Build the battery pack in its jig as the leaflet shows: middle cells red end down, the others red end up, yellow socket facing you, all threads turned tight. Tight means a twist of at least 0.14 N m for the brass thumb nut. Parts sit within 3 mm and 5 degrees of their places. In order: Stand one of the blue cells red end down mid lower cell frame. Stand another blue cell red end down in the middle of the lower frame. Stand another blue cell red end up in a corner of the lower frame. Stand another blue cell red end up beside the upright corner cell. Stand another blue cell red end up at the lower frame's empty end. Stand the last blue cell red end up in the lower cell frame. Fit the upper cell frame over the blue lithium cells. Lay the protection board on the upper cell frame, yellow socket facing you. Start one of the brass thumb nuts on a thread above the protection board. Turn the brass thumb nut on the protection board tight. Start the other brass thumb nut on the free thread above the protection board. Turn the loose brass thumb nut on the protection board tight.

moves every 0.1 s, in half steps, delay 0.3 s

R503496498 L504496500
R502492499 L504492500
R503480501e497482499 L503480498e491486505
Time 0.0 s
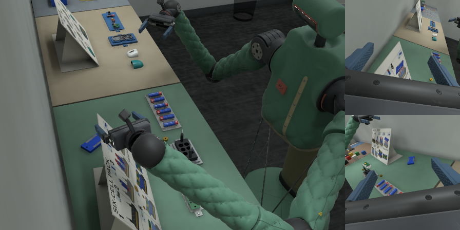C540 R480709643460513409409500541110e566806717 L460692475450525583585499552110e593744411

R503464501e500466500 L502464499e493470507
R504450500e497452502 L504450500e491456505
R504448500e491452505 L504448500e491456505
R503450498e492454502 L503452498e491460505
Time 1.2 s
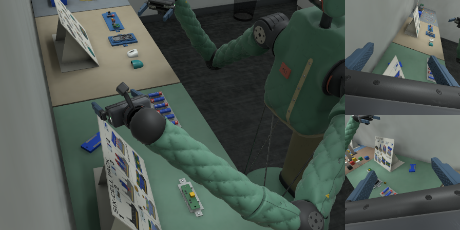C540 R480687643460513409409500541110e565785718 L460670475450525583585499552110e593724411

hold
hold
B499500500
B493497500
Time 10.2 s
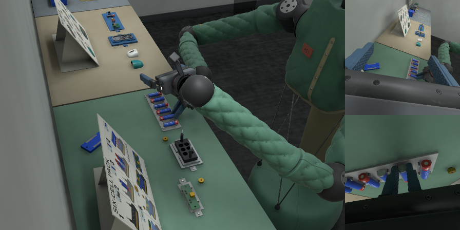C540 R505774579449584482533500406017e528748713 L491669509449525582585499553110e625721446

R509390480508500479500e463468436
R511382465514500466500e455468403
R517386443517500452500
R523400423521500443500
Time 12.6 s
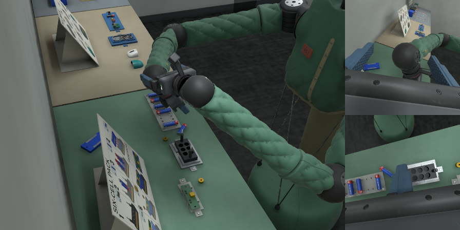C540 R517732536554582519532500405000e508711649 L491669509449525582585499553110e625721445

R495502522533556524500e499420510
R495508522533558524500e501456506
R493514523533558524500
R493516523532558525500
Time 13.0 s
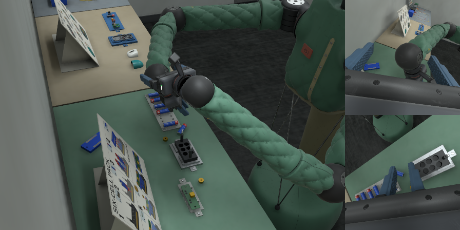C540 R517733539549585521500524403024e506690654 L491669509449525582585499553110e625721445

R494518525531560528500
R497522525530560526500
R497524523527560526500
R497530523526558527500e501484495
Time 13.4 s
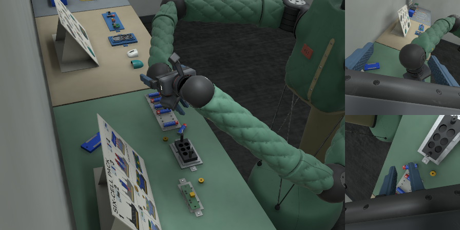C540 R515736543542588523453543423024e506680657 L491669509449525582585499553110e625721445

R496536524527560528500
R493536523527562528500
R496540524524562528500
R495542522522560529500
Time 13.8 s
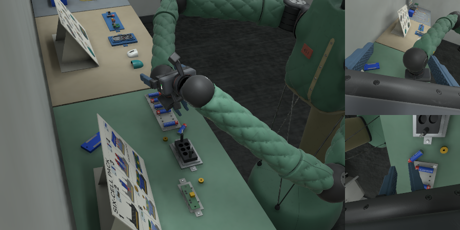C540 R514742548536590524421544457024e507675660 L491669509449525582585499553110e625721445

R497542518518556526500e501496490
R498546513517552525500e500508484
R499548510511538519500e496532486
R500552507507526512500
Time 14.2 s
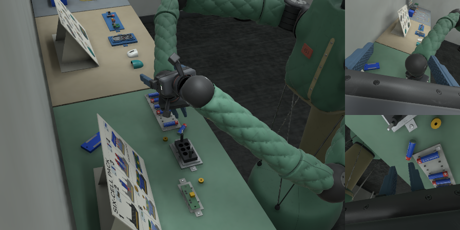C540 R513751552529592527404529507024e507672662 L491669509449525582585499553110e625721445

R499536505503514505500
R501520502
R503508501
hold
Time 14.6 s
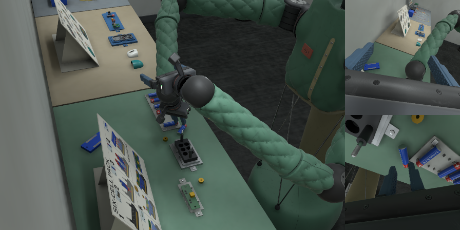C540 R512763555524593528410510543024e507674661 L491669509449525582585499553110e625721445

hold
hold
R501510502501498502500
R501522502
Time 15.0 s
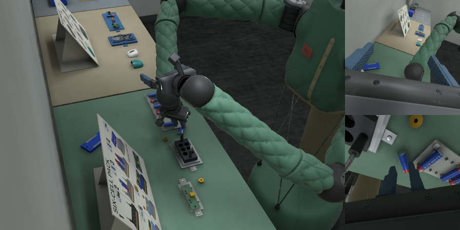C540 R512767555524593528411509545024e506676661 L491669509449525582585499553110e625721445

R501530502500498500500
R499526503
R501520502500498500500
R503514501
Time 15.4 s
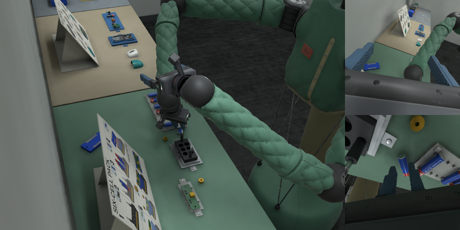C540 R512770555523593529411508544024e506677660 L491669509449525582585499553110e625721445

R503506501
R501500502
hold
hold
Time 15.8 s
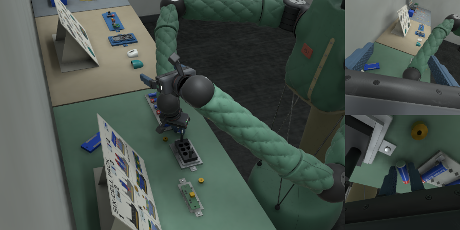C540 R512775555523593529410509543024e506680659 L491669509449525582585499553110e625721445

R501496502498500501476
hold
hold
hold
hold
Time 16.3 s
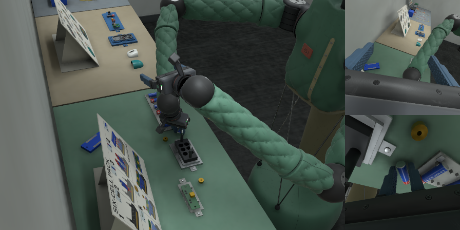C540 R512775555523593529410509543021e506681659 L491669509449525582585499553110e625721445

hold
R501480502
R501460502
R503432501499502505500
R505408497497504511500e505452501
R504384488491512527500e510428505
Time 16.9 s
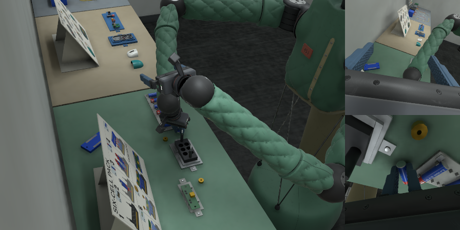C540 R512774555523593529410509543017e506680659 L491669509449525582585499553110e625721445

R508376479482520544500e516412511
R511386465475524555500
R514408454469526561500
R514442449463528562500
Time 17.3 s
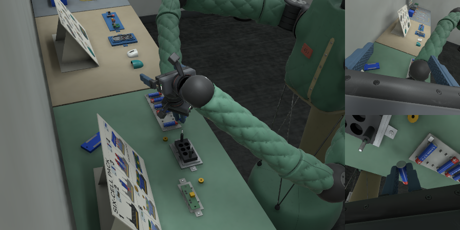C540 R512755553513596524412500547017e508667663 L491669509449525582585499553110e625721445

R514470449459528560500
R515488451455526558500
R515498451453524557500
R516506450447522556500
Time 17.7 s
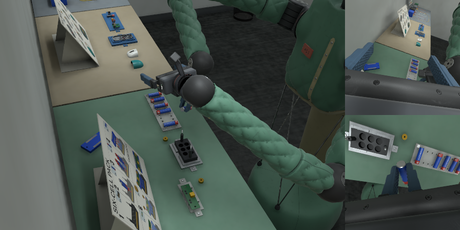C540 R515735544471596503429476567017e513648663 L492669509449525582585499553110e625721445

R516512450444520555500e497538418
R513520457443516553500e495556412
R512530467445514548500e493574415
R507546484463508532500e492574437
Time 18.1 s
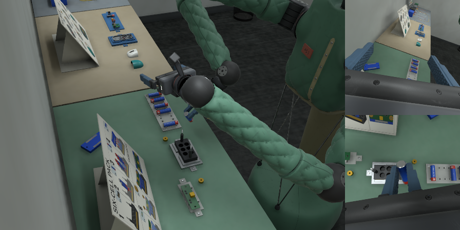C540 R518735532433572482454479586017e514646652 L491669509449525582585499553110e625721445

R502558499487502513500e495562461
R500558504e494552478
R502552503e496546479
R501536502
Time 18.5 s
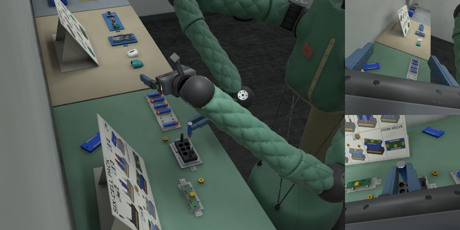C540 R520740525413539470467498594017e513658636 L491669509449525582585499553110e625721446

R501522502
hold
hold
hold
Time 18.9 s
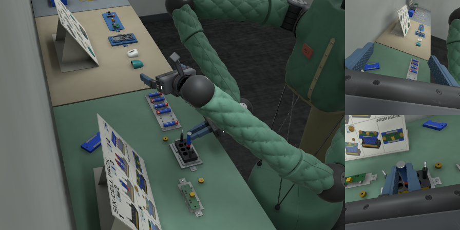C540 R520753525412535469467500594017e512666632 L491669509449525582585499553110e625721445

R502500503
R503502505500498500500
R503504505
R502504503
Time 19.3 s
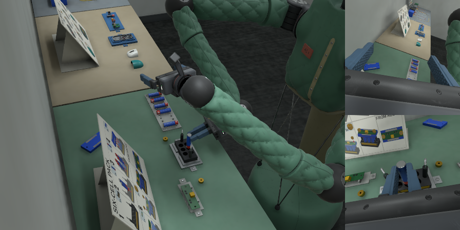C540 R520754524412536469467500594017e512667632 L491669509449525582585499553110e625721445

R502504503
R502504503498500501500
R501504502
R499506503
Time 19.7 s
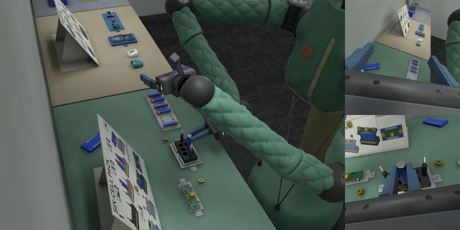C540 R520756525412536469466500594017e512667632 L491669509449525582585499553110e625721445

R499508503
R501508502
R501506502
R502508503
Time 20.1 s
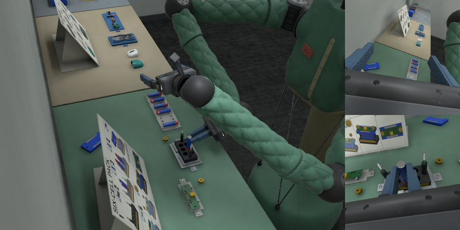C540 R520757525412535468466500594017e511669631 L491669509449525582585499553110e625721445

R502508503
R501508502e500510493
R501506502e500506493
hold
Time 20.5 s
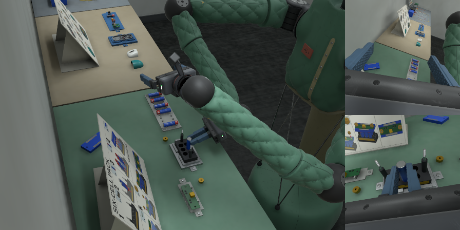C540 R520760525412535468466500594017e511671631 L491669509449525582585499553110e625721445

hold
hold
R502498503500500500510
R501498502500500500503
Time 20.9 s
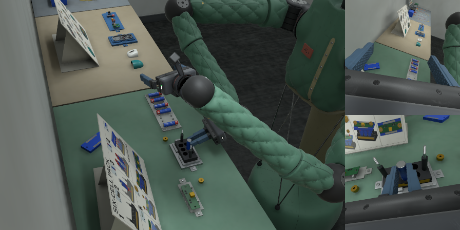C540 R520761525412535468466500594017e511671630 L491669509449525582585499553110e625721445

hold
hold
R502496503
hold
hold
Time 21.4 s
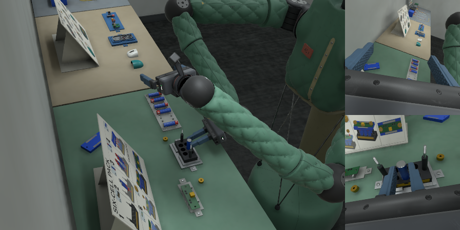C540 R520761525412535468466500594020e511671630 L491669509449525582585499553110e625721445

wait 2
R499482503
R499466503
R500448507
R497438518502500496500e500464531
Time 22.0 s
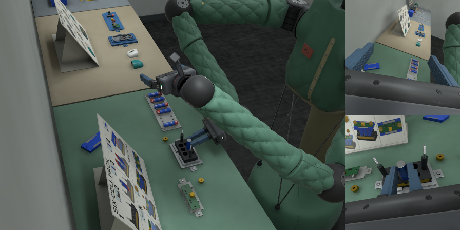C540 R520761525412535468466500594020e511671630 L491669509449525582585499553110e625721445

R483446557504500488500e494460574
R471464598506502480500e486466623
R465480620506502480500e487478644
R463488623506500480500e496484650
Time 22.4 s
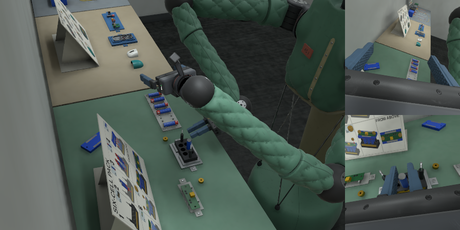C540 R520750528413538469466500594020e511665635 L491669509449525582585499553110e625721445

R463494621506500480500e505490647
R465500620507502481500e511494645
R463512621507502481500e517506647
R467524614507502481500
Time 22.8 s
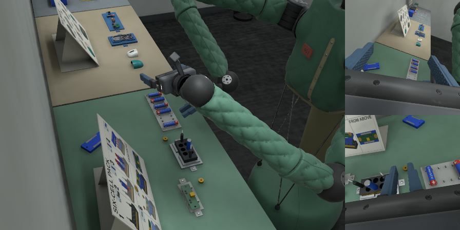C540 R512746553420552471466500594020e510657666 L491669509449525582585499553110e625721445

R469540603507502481500e518560630
R476550583506500482500e517584612
R484558554504500488500e508586568
R493554527
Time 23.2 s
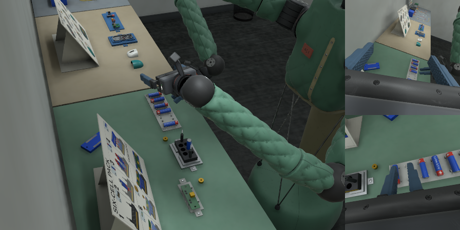C540 R504750579428564475468500595020e514658699 L491669509449525582585499553110e625721445

R499540510502500499500
R501520502 L505498497
R503508501
R503500501
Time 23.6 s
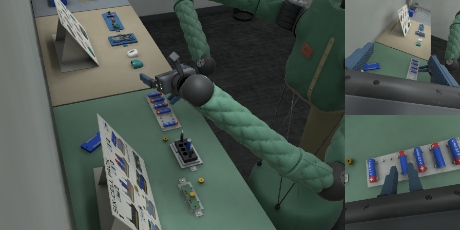C540 R501763590433570477468500595020e517673716 L491669510449526582585499553110e625721445

hold
hold
hold
hold
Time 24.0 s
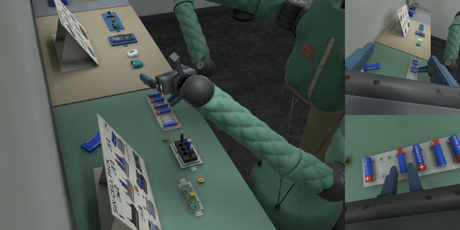C540 R501765590433570477468500595020e517676716 L491669510449525582585499553110e625721446

R502496496
hold
hold
R502498499
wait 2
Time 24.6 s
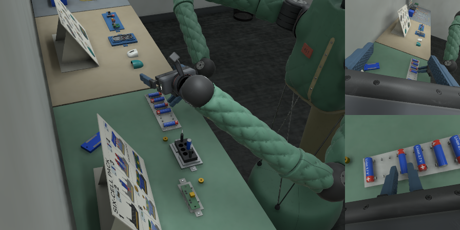C540 R501765589433570477468500595020e517675716 L491669509449525582585499553110e625721446

R503510501500500500504
R503522501
R503528501500498500500e492512484
R504528500
R504520500
R502514499
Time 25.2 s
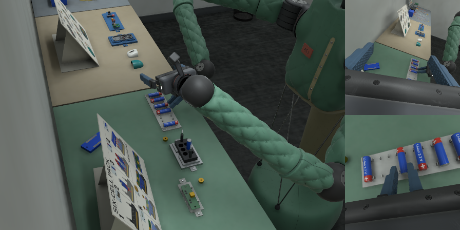C540 R501768589433570477468500595021e516677715 L491669509449525582585499553110e625721445

R502506499
hold
hold
hold
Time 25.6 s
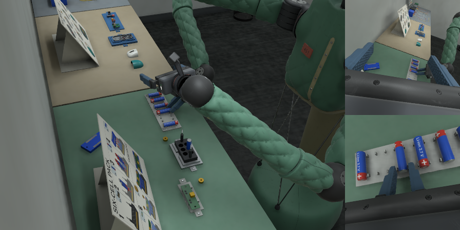C540 R501773589433570476467500594024e516679714 L491670509449525582585499553110e625721445

R503496501500500500476
hold
hold
hold
hold
